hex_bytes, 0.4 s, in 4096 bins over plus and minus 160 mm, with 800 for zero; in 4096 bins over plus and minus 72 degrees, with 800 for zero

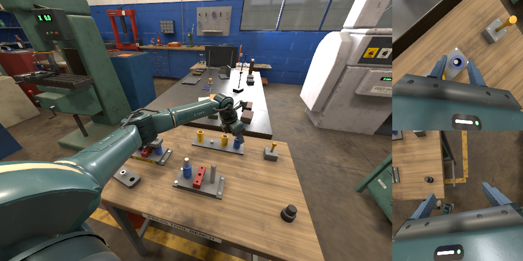R 437 245 106, 6 90 43, 99 0 -14, 110. L 190 411 534, 44 88 16, 34 0 -94, 49. Base. Camera 488, 0 57 82, 100 0 0

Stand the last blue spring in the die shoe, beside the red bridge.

8008008008008008000007BE80289D8008008008DB800800800
